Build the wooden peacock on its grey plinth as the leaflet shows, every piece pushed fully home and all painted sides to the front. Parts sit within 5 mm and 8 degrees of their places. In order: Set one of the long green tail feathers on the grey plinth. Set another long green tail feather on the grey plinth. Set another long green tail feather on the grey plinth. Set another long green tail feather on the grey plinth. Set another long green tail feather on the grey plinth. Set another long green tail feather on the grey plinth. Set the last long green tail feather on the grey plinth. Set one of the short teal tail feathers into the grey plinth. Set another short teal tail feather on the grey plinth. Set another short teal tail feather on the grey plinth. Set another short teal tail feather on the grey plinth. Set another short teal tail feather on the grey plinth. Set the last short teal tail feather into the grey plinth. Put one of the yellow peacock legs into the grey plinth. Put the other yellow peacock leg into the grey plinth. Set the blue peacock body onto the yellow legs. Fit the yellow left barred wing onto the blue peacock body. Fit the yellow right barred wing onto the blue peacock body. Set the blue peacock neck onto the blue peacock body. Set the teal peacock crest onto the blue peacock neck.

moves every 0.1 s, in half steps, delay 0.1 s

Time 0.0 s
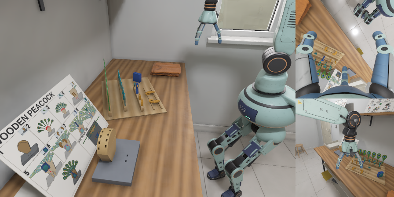C531 R581556506499600501529501404142t500418647i571541647m429541647e660481472

hold
R500494500
R500478500e500482500
R498462499e502462501
R496452499e502452501
R498454499500500500500e501454502
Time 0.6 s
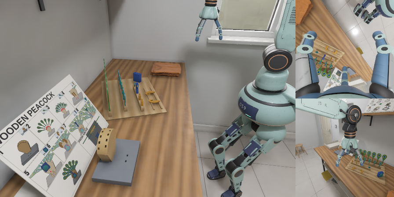C531 R581548506499600501529501404142t500418647i571541647m429541647e660475472

R500458500e501454502
R502476501e499458504
hold
hold
R504502501
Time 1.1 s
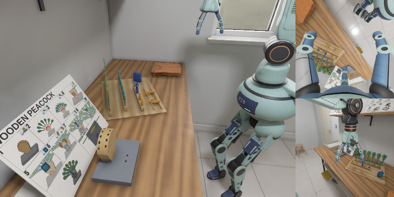C531 R580543506499600501529501404142t500418647i571541647m429541647e660467472

hold
hold
Rt500509500i492495500m508495500
Rt500512500i490494500m510494500
Rt500511500i490495500m510495500
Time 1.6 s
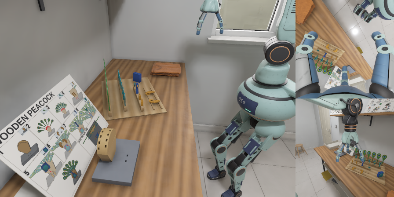C531 R581543506499600501529501404131t500426647i564537647m436537647e660467472

Rt500508499i491495499m509495499
Rt500506500i491495500m509495500
Rt500505500i491494500m509494500
Rt500506500i490494500m510494500
Rt500507500i490494500m510494500
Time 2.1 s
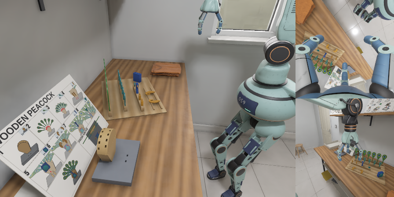C531 R581543506499600501529501404103t500437647i550529647m450529647e660467472

Rt500508500i490495500m510495500
Rt500508500i490494500m510494500
Rt500508500i490494500m510494500
Rt500508500i490494500m510494500
Rt500508500i489494500m511494500
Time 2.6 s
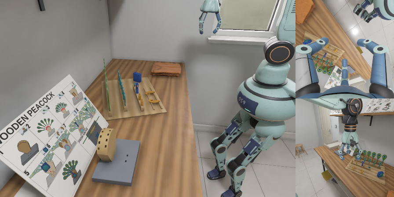C531 R581543506499600501529501404072t500449647i535520647m465520647e660467472

Rt500511500i489494500m511494500
Rt500512500i489494500m511494500
Rt500512500i495497500m505497500
Rt500512500i495497500m505497500
Rt500513500
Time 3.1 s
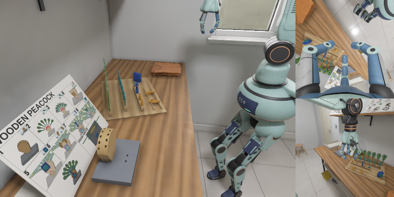C531 R581543506499600501529501404042t500466647i523513647m477513647e660467472

Rt500505498i492495497m508495497
Rt500503500i499499500m501499500
Rt500506498i493496497m507496497
Rt500515495i485491492m515491492
Rt500500501i500501500m500501500
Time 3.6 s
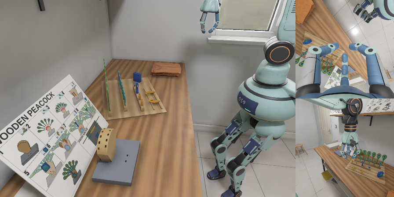C531 R581543506499600501529501404019t500479644i514508644m486508644e660467472

Rt500497502i507504503m493504503
hold
B502500498
B510501491
B523501479
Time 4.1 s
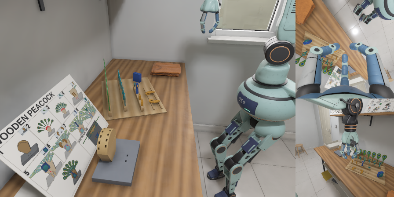C531 R580542507498600500528501404031t500477646i520512646m480512646e659467472

B536502466
B547502456
B555502449
B561502443
B563501441
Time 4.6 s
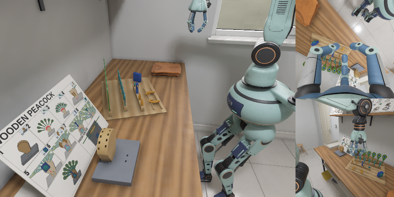C531 R562542512499600501511501401031t500476646i520512647m480512647e634467465

B562501442
B556502447
B548502454
B539501463
B527501474
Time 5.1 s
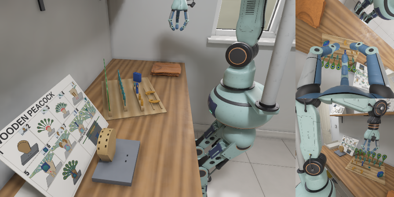C531 R542543523499600501492501400031t500476646i520512647m480512647e604467463

B514501487
hold
hold
hold
hold
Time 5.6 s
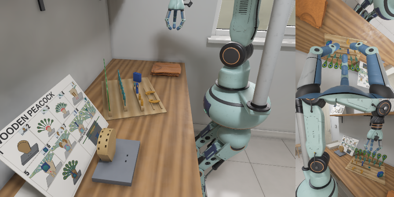C531 R541543524499600501490501400031t500476646i520512647m480512647e601467463

hold
hold
hold
R485506502499506502500
R462514503501512504500
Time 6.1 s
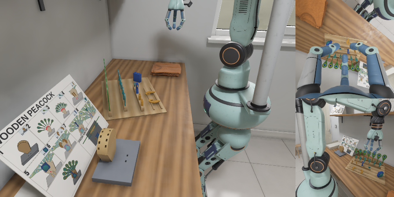C531 R539543524499600501488501401031t500476646i520512647m480512647e600467464

R429526508502520507500
R403536511503528511500
R388542511502534513500
R380544510502536513500
R380544510502536515500
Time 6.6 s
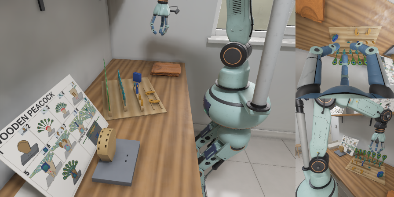C531 R513552527491599504463500407031t500476646i520512647m480512647e586470474

R380546512502538515500
R381544513502536515500
R378546512504536516500
R380544510504536516500
R382544511504538516500
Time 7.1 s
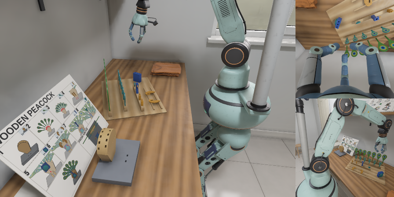C531 R480564530481598511434495425031t500476646i521512647m480512647e565480484

R380546512504538516500
R380546512504536516500
R380546512504536516500
R380546512504536516500
R382558511504534516500
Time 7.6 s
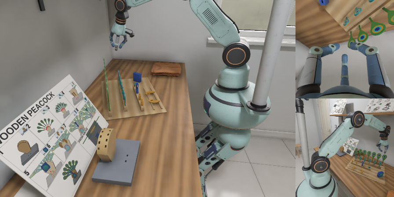C531 R448576533475594521413487452031t500476646i520512647m480512647e542500489

R391568509502532513500
R418566509503524511500
R448554507503516509500
R474528503502508507500
hold
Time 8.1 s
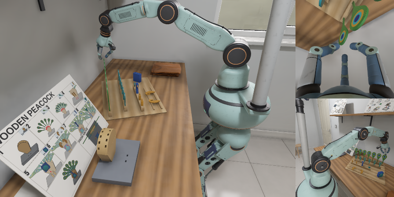C531 R429591535472592527407481469031t500476646i521512647m480512647e528522491

hold
hold
R499500502
hold
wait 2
R506518502t500505500i496498500m504498500
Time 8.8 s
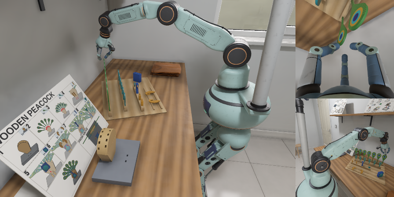C531 R428591535471592527407480469031t500476646i521512647m480512647e528522491

R511536505
R509540505500502500500t500505500i496498500m504498500
R504532501t500505500i496497500m504497500
R500520500t500505500i496498500m504497500
Rt500505500i496497500m504497500
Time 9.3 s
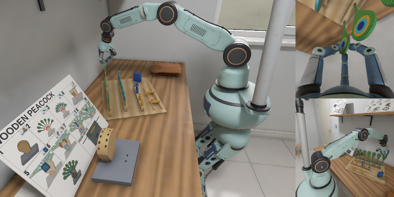C531 R430599536472592528407480470019t500483646i516509647m484509647e528522491

Rt500505500i495498500m505498500
Rt500505500i495497500m505498500
Rt500499500i495497500m505497500
Rt500499500i495497500m505496500
Ri499499499m506496499
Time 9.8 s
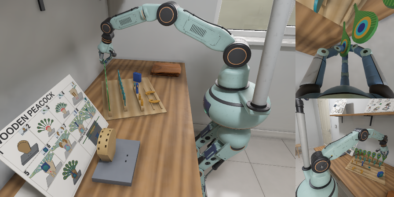C531 R430599536471592528407480470008t500487647i510506647m490506647e528523491

Rm506496499
Rt500512494i486492491m513492491
Rt500522488i474485481m524485480
Rt500529481i467481471m531481469
Rt500527482
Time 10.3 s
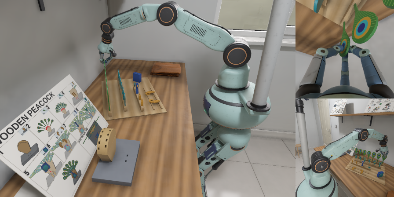C531 R430599536472592528407480470001t500488646i506504645m495504646e528523491

R500496500
R500486500
R500472500
R502460501
R510450501
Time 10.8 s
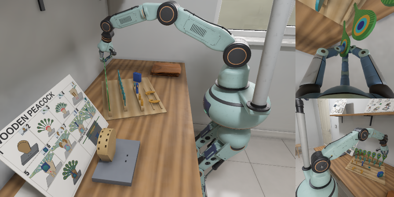C531 R430595536472592528407480470000t500489646i505504645m495504646e529521491

R532442497498500499500
R553432489494500498500
R571432471490502497500
R579440453487504496500
R579452432481506494500
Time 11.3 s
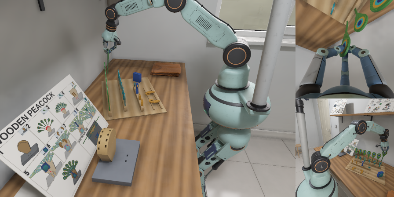C531 R443579532472593523406479471000t500489646i505504645m495504646e541500487

R573464415473506492500
R555486399467508490500
R537506390464510489500
R527518383462510489500
R523522380459508490500
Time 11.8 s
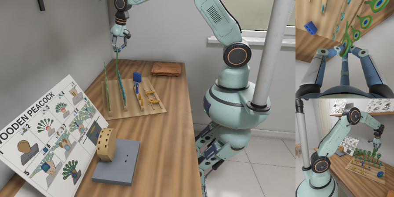C531 R459574506479598500403480484000t500489646i505504645m495504646e551489480

R521522379459508490500
R521524379459510490500
R521526381461510491500
R521526379459510490500
R519526380459508492500
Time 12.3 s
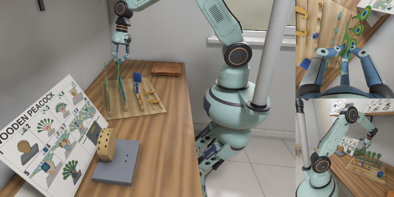C531 R465580473486593467401485498000t500489646i505504645m495504646e551488476

R518530382459508492500
R517532380459510490500
R513534379461510491500
R505540378464508494500
R499546383471506493500
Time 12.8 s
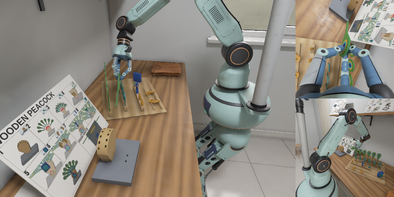C531 R469588440489577438401494510000t500489646i505504645m495504646e546492471

R495540411480504496500
R494526444
R498512472496502501500
hold
hold
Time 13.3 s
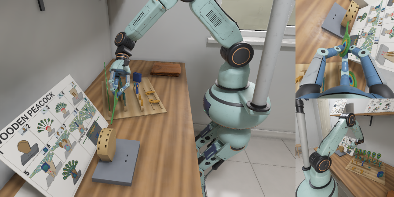C531 R468595422489570429401498514000t500489646i505504645m495504646e542496466

hold
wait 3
R499502498
R500504494499500502500
R498506491501502504500
R499506489501504504500
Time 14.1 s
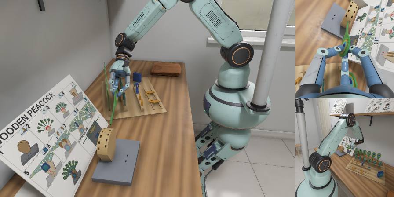C531 R468595422488569429401497514000t500489646i505504645m495504646e542496466

R499504489499504504500
R498504491499502504500
R498506491501502504500
R500508492
R500506492
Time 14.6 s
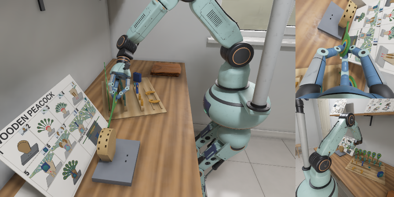C531 R468597419483569429402493517000t500489646i505504645m495504646e542495465

R498506491
R497506491
R498506491
R498504491
R498504491
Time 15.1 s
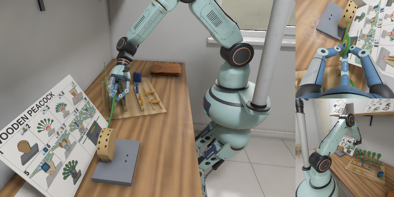C531 R467598416483569429402493517000t500489646i505504645m495504646e541496464

R498504491
R499504489
R499504489
R499504489
R499504489
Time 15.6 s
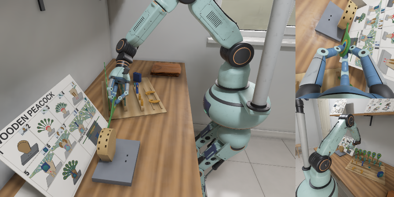C531 R467599414483569429402493517000t500489646i505504645m495504646e540497462

R498504491
R498504491
R498504491
hold
hold
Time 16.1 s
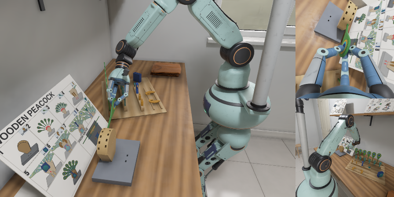C531 R467600412483569429402493517000t500489646i505504645m495504646e540498462

R499500498
hold
R499502498
hold
R500500500
hold
Ri471482472m529482470
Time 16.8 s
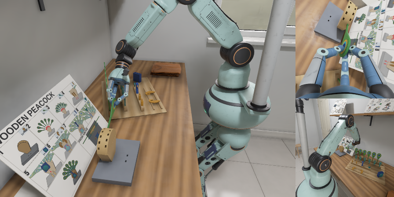C531 R467600412483569429402493517000t500489646i505504645m495504646e540498462

hold
Ri472482472m528482470
R499502498t500514492i486490488m514490487
R500504494t500500501i503500500m497500500
R500504494t500498500i506501501m495501501
Rt500496500i508501501m493501501
Rt500490499i514505501m486506501
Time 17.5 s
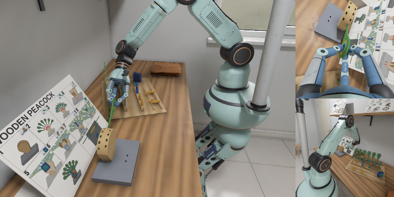C531 R467600412483569429402493517008t500486646i509505645m491505646e540498461

Rt500486499i516508501m483508500
Rt500490500i511506501m489506500
Rt500497501i505503501m495503500
R503496505t500502501i500501501m500500501
R505488512
